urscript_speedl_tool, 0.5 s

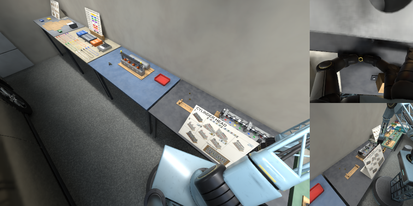R 689 935 158, 1 100 0, 78 0 -62, 10, tips 0 -19 158, 30 125 157, 0 14 160, -30 124 157. Base. Camera 939, 0 82 57, 100 0 0

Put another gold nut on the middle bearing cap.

speedl(in_tool([0.000, 0.000, 0.000, 0.00, 0.00, 0.00]), a=5)
rq_move(255)
set_thumb([0.000, 0.008, -0.005])
set_index([0.000, -0.023, 0.018])
set_middle([0.000, -0.011, -0.009])
set_ring([0.000, -0.021, 0.017])
set_base([0.000, 0.000, 0.000])
